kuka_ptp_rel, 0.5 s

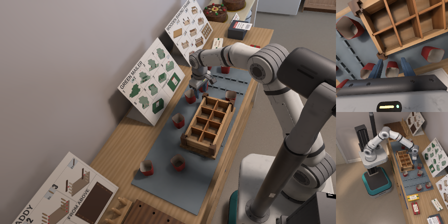R joints -50 33 90 0 57 -9, 434 443 138, 0 0 -100, -86 52 0, 48. Torso joints 512. Base. Camera -346 292 1033, 56 26 -79, 23 -96 -15

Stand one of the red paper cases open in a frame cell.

PTP_REL {A1 -0.54, A2 12.31, A3 -18.06, A4 0.00, A5 5.59, A6 12.57}
GRIP(68.7)
